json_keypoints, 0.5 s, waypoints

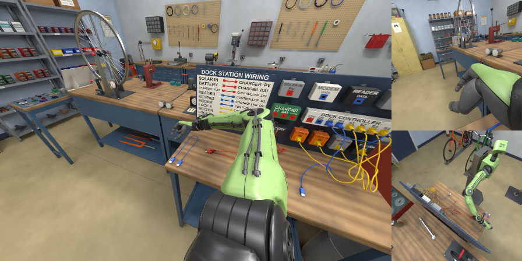R 509 -538 76, 42 58 -69, 88 -44 17, 16, tips 15 25 124, 15 68 125, 7 43 74, -10 40 66. Base. Head -60 36. Camera 94 -76 548, 41 -70 -58, -86 -50 0
{"arm": {"points": [458.5, -607.6, 159.1, 493.4, -529.8, 72.8, 525.0, -545.7, 78.7], "thumb": [14.9, 25.0, 124.4], "index": [15.4, 68.5, 125.3], "middle": [6.6, 43.1, 74.0], "ring": [-9.9, 39.9, 65.6]}, "base": [0.0, 0.0, 0.000], "head": [-1.044, 0.620]}

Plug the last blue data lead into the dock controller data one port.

{"arm": {"points": [408.8, -594.6, 138.0, 392.4, -504.8, 58.1, 428.3, -504.9, 58.6], "thumb": [14.6, 24.8, 124.2], "index": [14.4, 68.2, 125.2], "middle": [6.5, 43.2, 74.2], "ring": [-9.9, 39.9, 65.7]}}
